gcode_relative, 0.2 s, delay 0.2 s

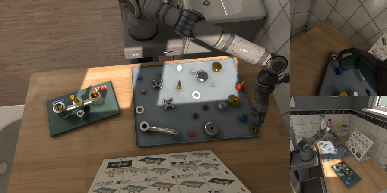R 532 415 882, 5 3 -100, 96 -28 4, 0, tips 28 66 80, 24 92 102, 5 33 54. Base. Camera 747 -16 1600, -42 0 -91, 7 100 -3

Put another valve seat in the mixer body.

G91 G1 X0.2 Y0.1 Z-4.4 A-0.1 B-0.2 C0.1 S0.0
